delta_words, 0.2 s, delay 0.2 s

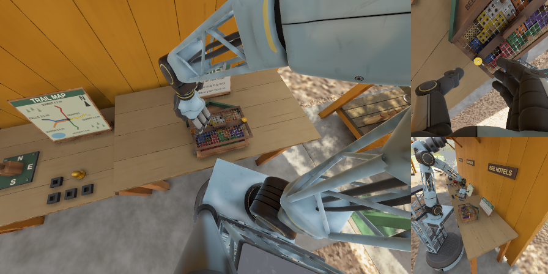R -58 536 319, 4 100 -2, 84 -5 -54, 67, tips 0 -47 176, 30 43 178, 0 44 178, -30 43 178. Base. Camera 760, 0 91 41, 100 0 0

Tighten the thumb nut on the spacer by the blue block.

R up 39 near 1 tipaway 0 open 4t500498500i500502500m500501500r500501500 B500500500
